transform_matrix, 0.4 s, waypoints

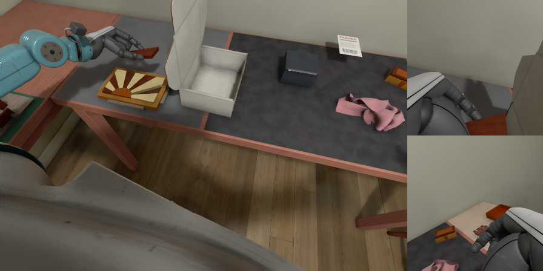R 520 -421 222, 58 58 -57, 71 -71 0, 24, tips 15 19 124, 15 74 125, 6 44 74. L 490 412 173, 43 -69 -58, -85 -53 0, 12, tips 15 -27 124, 15 -66 125, 7 -44 68. Base. Head 26 60. Camera 128 29 546, 45 22 -87, 44 -90 0
right matrix: 0.405 0.707 0.580 0.520 0.404 -0.707 0.580 -0.421 0.820 -0.001 -0.572 0.222; gripper: 0.024; thumb: 0.015 0.019 0.124; index: 0.015 0.074 0.125; middle: 0.006 0.044 0.074
left matrix: 0.308 -0.846 0.435 0.490 -0.494 -0.533 -0.687 0.412 0.813 -0.003 -0.582 0.173; gripper: 0.012; thumb: 0.015 -0.027 0.124; index: 0.015 -0.066 0.125; middle: 0.007 -0.044 0.068
base: 0.000 0.000 0.000
head: 0.451 1.051

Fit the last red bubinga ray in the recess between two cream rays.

right matrix: 0.405 0.707 0.580 0.520 0.404 -0.707 0.580 -0.421 0.820 0.000 -0.572 0.222
left matrix: 0.351 -0.794 0.496 0.487 -0.463 -0.608 -0.645 0.404 0.814 -0.003 -0.581 0.080; gripper: 0.000; thumb: 0.015 -0.031 0.123; index: 0.016 -0.062 0.124
head: 0.450 1.052
